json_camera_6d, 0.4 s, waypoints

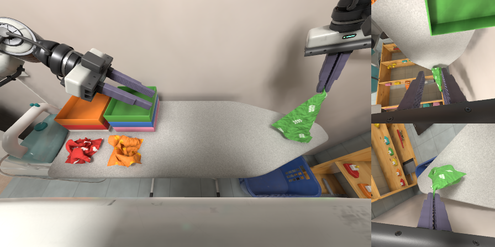R 419 -111 376, 40 61 68, -80 -13 59, 3. L -109 -73 364, 82 33 47, 0 -82 58, 40. Base. Head 0 55. Camera 1342, 0 -57 -82
{"right": {"position": [0.419, -0.111, 0.376], "rotation": [-0.454, 0.777, -0.435, -0.795, -0.133, 0.592], "gripper": 0.003}, "left": {"position": [-0.109, -0.073, 0.364], "rotation": [-0.577, 0.470, 0.668, 0.002, -0.818, 0.576], "gripper": 0.040}, "base": [0.000, 0.000, 0.000], "head": [0.001, 0.959]}

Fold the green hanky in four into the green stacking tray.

{"right": {"position": [0.394, -0.130, 0.343], "rotation": [-0.608, 0.675, -0.418, -0.744, -0.300, 0.597], "gripper": 0.006}, "left": {"position": [-0.110, -0.073, 0.364], "rotation": [-0.577, 0.469, 0.669, 0.002, -0.818, 0.575], "gripper": 0.040}, "base": [0.000, 0.000, 0.000], "head": [-0.001, 0.958]}
